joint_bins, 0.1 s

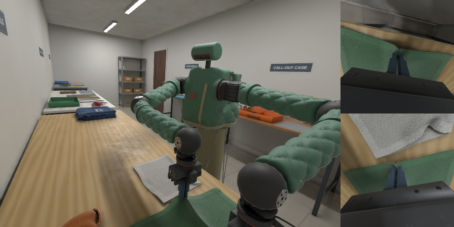R joints 79 -10 -87 65 78 -89 0, 763 368 851, 0 0 -100, -96 27 0, 5. L joints 87 64 -97 82 89 -79 -87, 829 598 849, 0 0 -100, 96 -27 0, 6. Torso joints 631. Base. Camera 1166 644 1264, -72 -65 -24, -68 74 6

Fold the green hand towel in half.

131 128 130 129 130 125 128 0 131 128 130 129 129 123 129 17 128 128 128 128
